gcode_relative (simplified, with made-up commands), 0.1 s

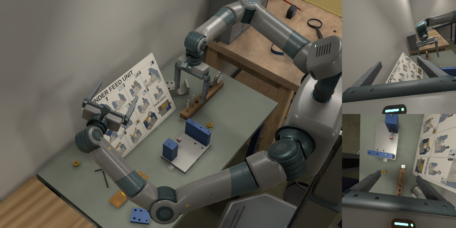R 550 -33 177, -5 11 -99, 98 -16 -7, 128. L 697 286 393, 24 -96 -17, -95 -20 -23, 128. Camera 72 1131 1487, 28 -59 -76, -88 -48 4

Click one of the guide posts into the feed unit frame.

T1 G91 G1 X2.7 Y-2.7 Z-1.8 A-1.3 B-0.1 C0.0 S128.0
